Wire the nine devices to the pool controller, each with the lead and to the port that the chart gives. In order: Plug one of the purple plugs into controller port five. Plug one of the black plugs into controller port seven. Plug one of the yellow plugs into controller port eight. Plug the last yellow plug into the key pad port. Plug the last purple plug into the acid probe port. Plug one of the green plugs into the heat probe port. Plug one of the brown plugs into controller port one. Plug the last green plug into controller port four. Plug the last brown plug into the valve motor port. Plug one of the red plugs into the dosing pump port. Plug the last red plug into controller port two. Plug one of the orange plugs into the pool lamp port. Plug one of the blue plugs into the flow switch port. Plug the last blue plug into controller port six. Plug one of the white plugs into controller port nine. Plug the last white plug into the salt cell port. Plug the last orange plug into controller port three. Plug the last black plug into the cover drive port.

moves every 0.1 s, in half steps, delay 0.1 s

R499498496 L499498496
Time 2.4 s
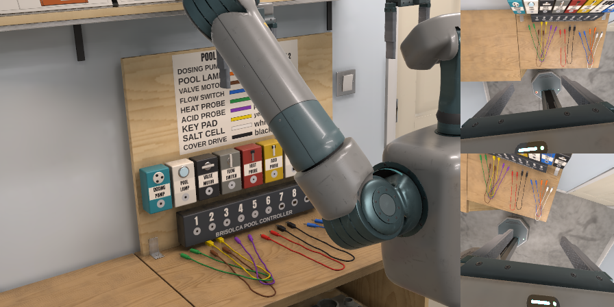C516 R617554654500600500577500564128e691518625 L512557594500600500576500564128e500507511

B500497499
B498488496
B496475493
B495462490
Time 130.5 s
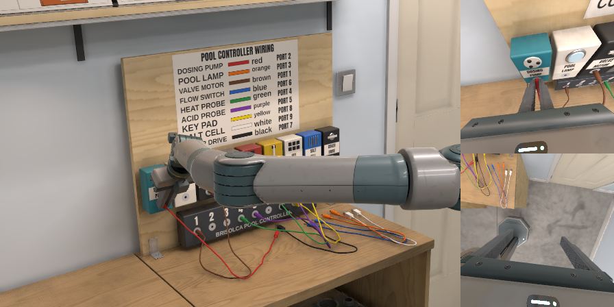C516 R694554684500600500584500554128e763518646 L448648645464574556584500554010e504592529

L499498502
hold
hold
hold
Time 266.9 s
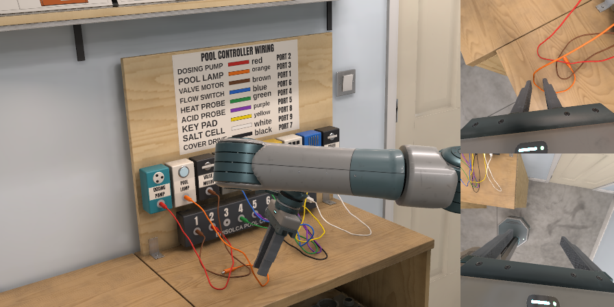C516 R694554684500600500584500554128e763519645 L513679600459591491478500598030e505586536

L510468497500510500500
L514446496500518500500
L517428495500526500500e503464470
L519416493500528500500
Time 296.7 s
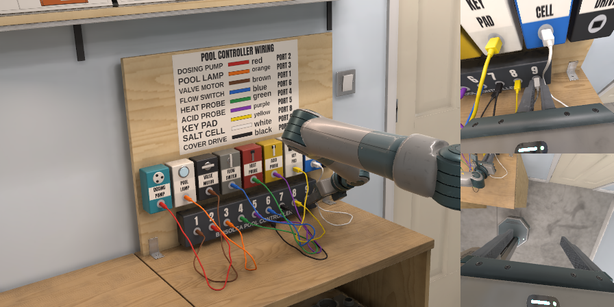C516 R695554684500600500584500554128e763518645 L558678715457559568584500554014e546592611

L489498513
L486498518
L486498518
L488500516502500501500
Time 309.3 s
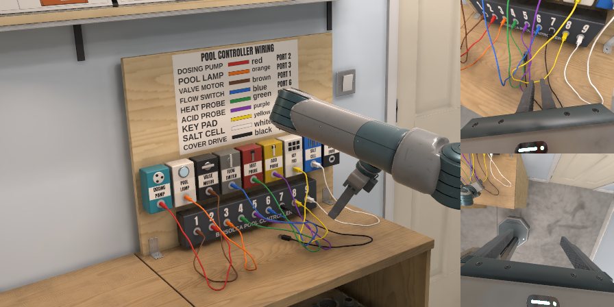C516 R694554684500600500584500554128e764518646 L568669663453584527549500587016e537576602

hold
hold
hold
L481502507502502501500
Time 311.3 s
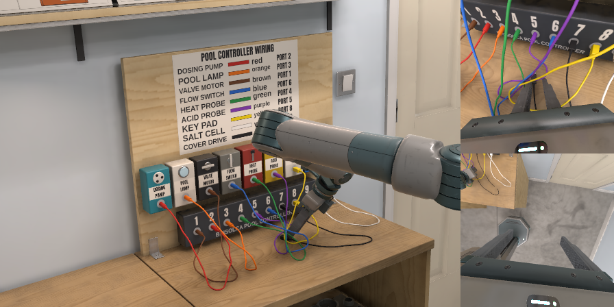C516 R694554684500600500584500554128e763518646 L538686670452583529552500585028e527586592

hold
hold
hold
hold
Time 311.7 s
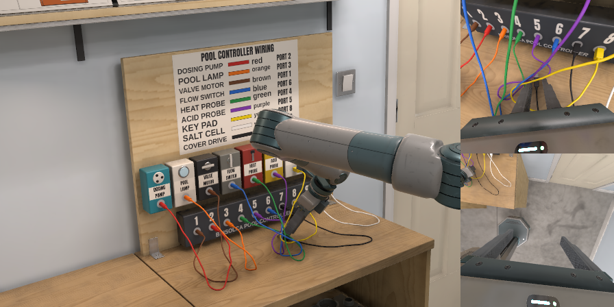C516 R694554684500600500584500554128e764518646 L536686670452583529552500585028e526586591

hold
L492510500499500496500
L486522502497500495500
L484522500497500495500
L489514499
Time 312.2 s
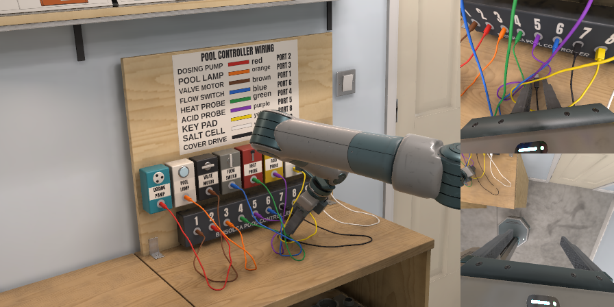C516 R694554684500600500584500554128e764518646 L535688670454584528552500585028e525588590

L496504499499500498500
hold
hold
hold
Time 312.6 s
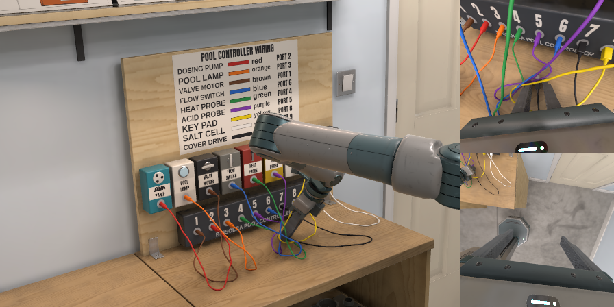C516 R694554684500600500584500554128e764518646 L534689670455585528552500585028e525588590

hold
hold
L499498498500500500490
L499498498500500500490
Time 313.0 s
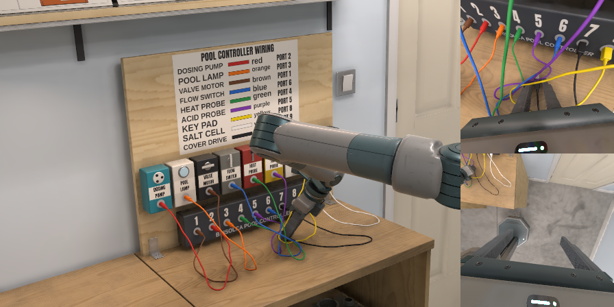C516 R694554684500600500584500554128e764518646 L534689670455585528552500585028e525588590

L499498498500500500490
L499498498500500500491
L499498498500500500492
L499498498500500500493
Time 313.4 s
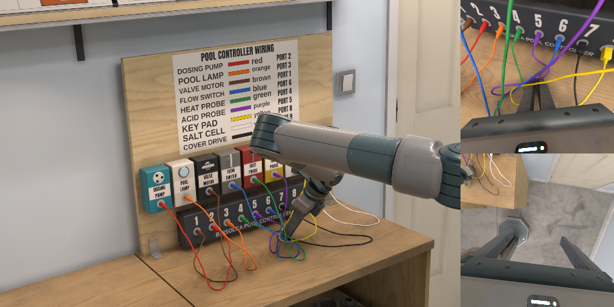C516 R694554684500600500584500554128e764518646 L534689670455585527552500585014e525588590

L499498498500500500493
L499498498500500500493
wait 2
L514494496502502499500
L530490496502504501500
L553482497502506501500e518492522
L570478498503506503500e524486529
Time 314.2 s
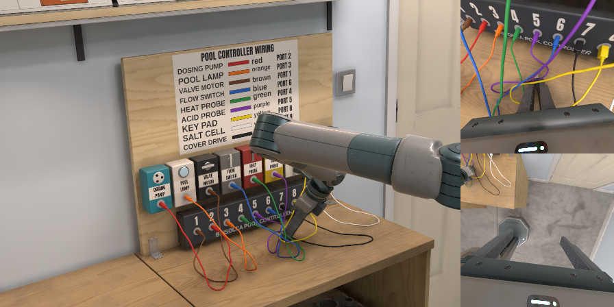C516 R694554684500600500584500554128e764518646 L537688670455585529553500585014e525588590

L580472498501508504500e529480534
L586468498501510504500
L587454500501514504500
L587440502502518501500
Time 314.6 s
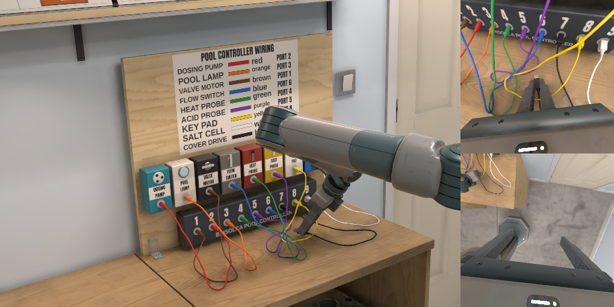C516 R695554684500600500584500554128e764518646 L549684671454583531557500582014e529585595

L584422505502522501500e525450518
L583410509500524500500e524438512
L580402521500526500500e531432515
L579402533498524499500e536434518
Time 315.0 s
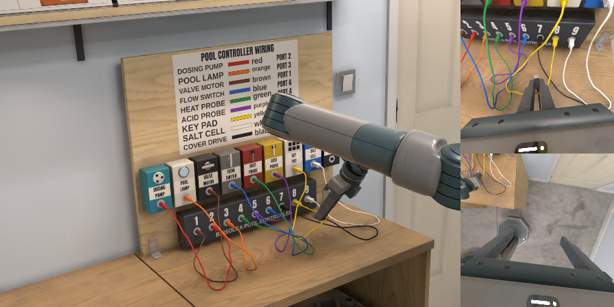C516 R694554684500600500584500554128e764518646 L564670673458583538567500574014e534575598

L577402550499524498500e541442522
L572404564499522498500e546446525
L569404575500522500500e549454529
L567408582502522499500e554458532
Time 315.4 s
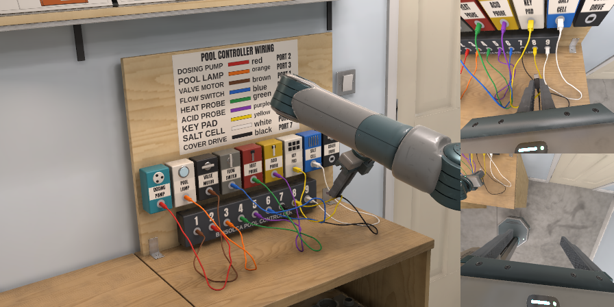C516 R694554684500600500584500554128e764518646 L574657680463583542575500566014e539568601

L565420591502520499500
L559438598502518499500
L553462608502514499500
L542482613502512499500
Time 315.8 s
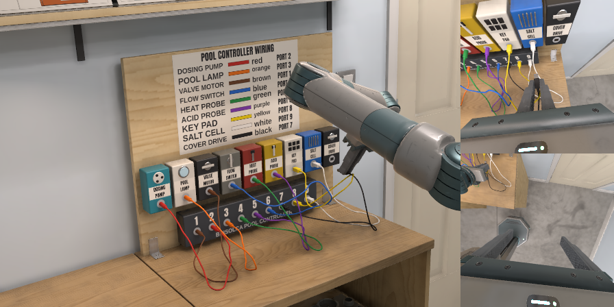C516 R694554684500600500584500554128e764518646 L585645698468583546582500557014e550562608

L530498614502508499500e566538557
L515508612501506498500e566542555
L493514601502504499500
L475518585
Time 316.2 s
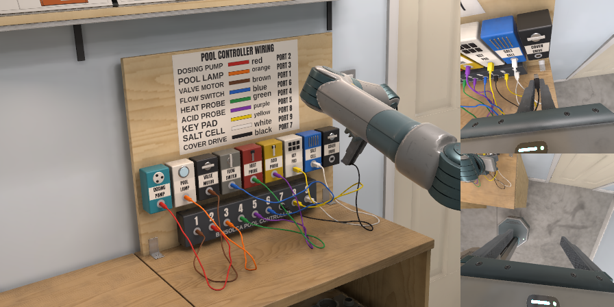C516 R695554684500600500584500554128e763518646 L589645716471584546584500554014e560568617

L467516564
L470510543
L479506524
hold
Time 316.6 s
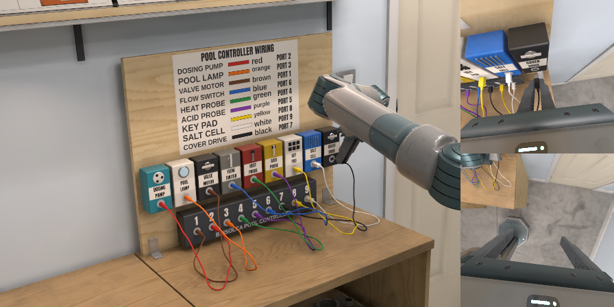C516 R694554684500600500584500554128e763518645 L584648725471583547585500553014e563573620

hold
hold
hold
hold
hold
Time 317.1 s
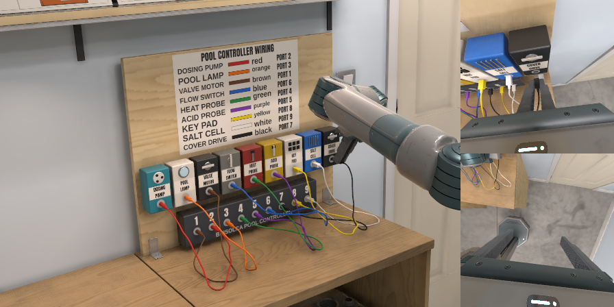C516 R694554684500600500584500554128e763518645 L584648726470583547585500553014e564574620

L497498503498502499500
L494498508495502497500
L489498515
L486498518
L489496513
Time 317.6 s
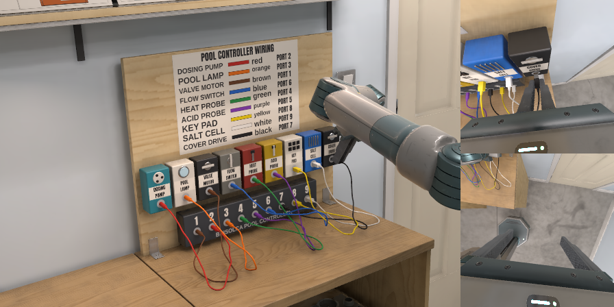C516 R694554684500600500584500554128e763518645 L583648727472584546585500553014e565575621

hold
hold
L495498503
hold
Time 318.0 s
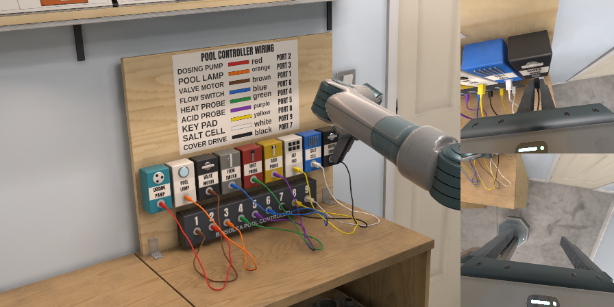C516 R695554684500600500584500554128e763518646 L582648728472585545585500552014e565576622

hold
L492498508
L488498516
L485498521
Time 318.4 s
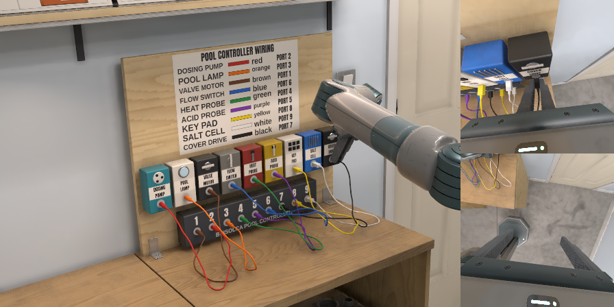C516 R695554684500600500584500554128e763518646 L582648729472585545585500553014e566576622

L481498523
hold
hold
L492498508e502498501
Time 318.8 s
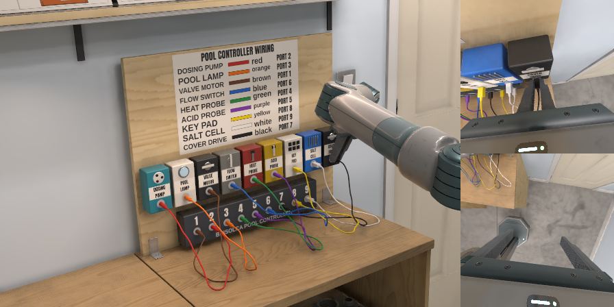C516 R695554684500600500584500554128e763518646 L581648730473586543585500553014e567578623

L495498503e497492497
L496498501
hold
hold
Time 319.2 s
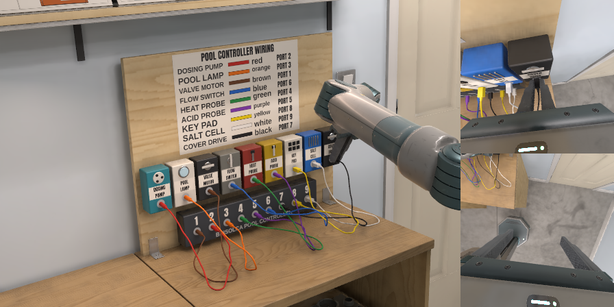C516 R694554684500600500584500554128e763518646 L581648730472585545585500553014e567576622

hold
hold
hold
L496498501502500499510
L499494498502500499509
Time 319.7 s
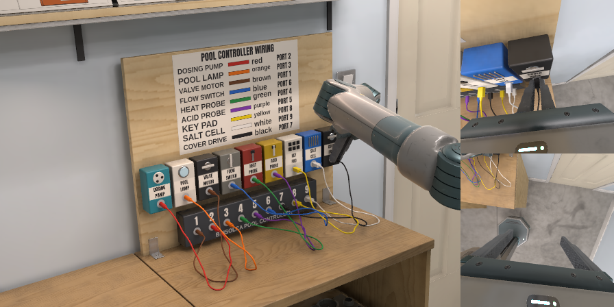C516 R695554684500600500584500554128e763518646 L581648730472585545585500553014e567576622

L503482489
L510466475
L509444454502500501500
L501432434505500503500
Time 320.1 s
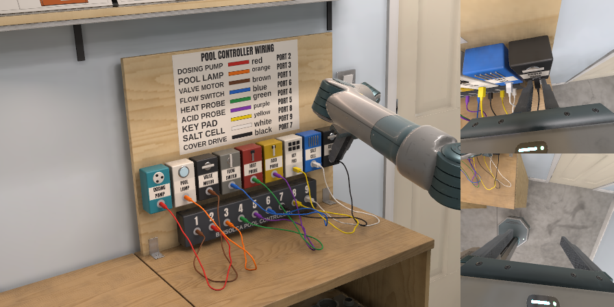C516 R694554685500600500584500554128e763518645 L582645729472585545585500553023e564573621

L488436412508500506500e438432446
L469442396510500508517e425432433
L458452387512498507500e418436422
L455454382512498507540e419444418
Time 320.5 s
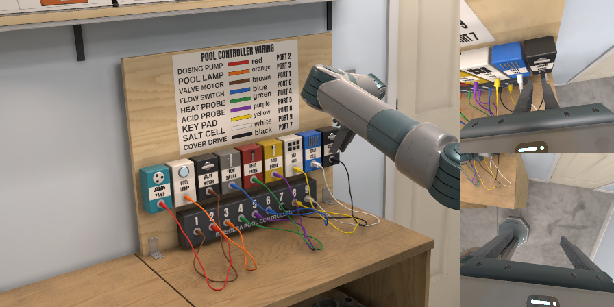C516 R695554684500600500584500554128e763518645 L581637718470582549585500553037e557564614

L455456382512498507540e422450415
L453456382512498507520e428454413
L453456382512498507500e431458410
L453458384512498507500e438462411
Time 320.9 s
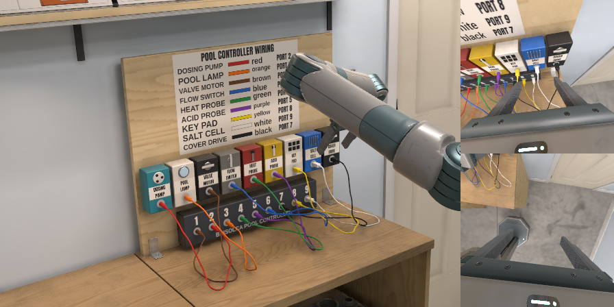C516 R694554684500600500584500554128e764518646 L573629698466576555585499553089e541553596

L459462397510498508500
L468470415508498506500
L477480444
L488490470
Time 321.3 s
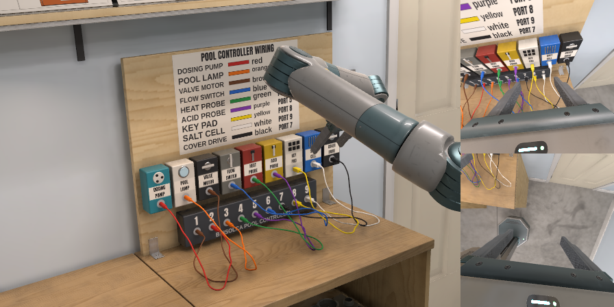C516 R694554684500600500584500554128e764518646 L567623682463571560584499554089e534549585

hold
hold
hold
hold
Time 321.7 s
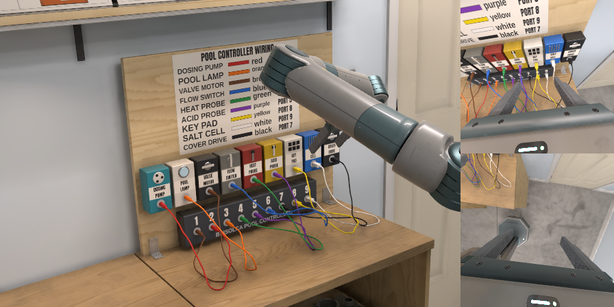C516 R694554684500600500584500554128e764518646 L566622680462571559584500554089e533549584

hold
L499498496
hold
L499498496
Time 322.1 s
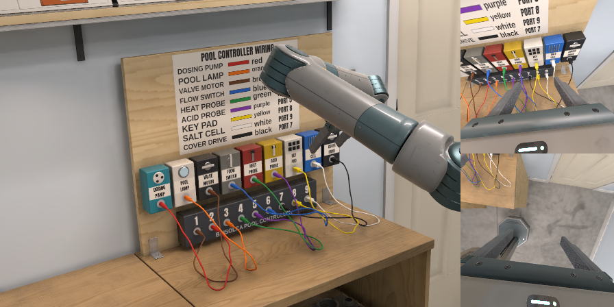C516 R694554684500600500584500554128e764518646 L566622680462571559584500554089e533549584

hold
hold
hold
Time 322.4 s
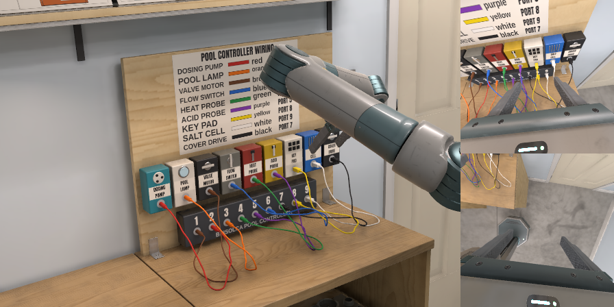C516 R694554684500600500584500554128e764518646 L566622680462571559584500554089e533549584

L499498496
done
